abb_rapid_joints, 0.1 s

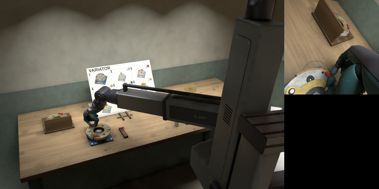R joints -50 84 212 -5 -56 12, 539 599 895, -12 -7 -99, 76 64 -14, 0, tips 18 37 104, 19 55 103, 7 33 76, -8 29 69, -17 30 61. Torso joints 677. Base. Camera -611 586 1674, 87 -19 -46, -21 -98 2
MoveAbsJ [-50.3,84.4,211.5,-4.6,-55.6,12.2], vmax, fine, tool0;
g_MoveTo 0.0;
Set_thumb [17.8,37.4,104.2];
Set_index [19.3,55.4,103.3];
Set_middle [6.8,33.1,75.8];
Set_ring [-7.8,29.0,68.8];
Set_little [-16.9,30.5,60.9];
Set_torso [676.9];
Set_base [0.0,0.0,0.0];

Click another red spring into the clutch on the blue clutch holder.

MoveAbsJ [-50.3,83.5,213.3,-4.7,-54.8,12.3], vmax, fine, tool0;
Set_thumb [19.3,55.0,91.2];
Set_index [23.1,39.3,91.2];
Set_middle [6.8,33.1,75.3];
Set_ring [-7.9,29.0,66.7];
Set_little [-16.5,31.0,60.9];
Set_base [-0.1,0.0,0.0];
